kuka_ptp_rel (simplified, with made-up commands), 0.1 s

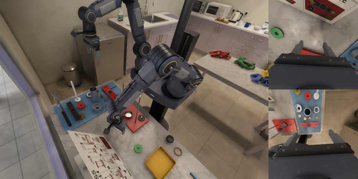R joints 15 7 14 99 -23 75 5, 403 -301 361, 0 0 -100, 0 -100 0, 110. L joints -21 63 -14 87 -8 40 36, 494 72 62, -8 -2 -100, 26 -97 0, 71. Torso joints 590. Base. Camera 713 362 762, -53 -48 -70, -73 67 9

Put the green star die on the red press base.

L: PTP_REL {A1 0.99, A2 -1.41, A3 -1.67, A4 2.09, A5 -0.43, A6 -2.66, A7 0.30}
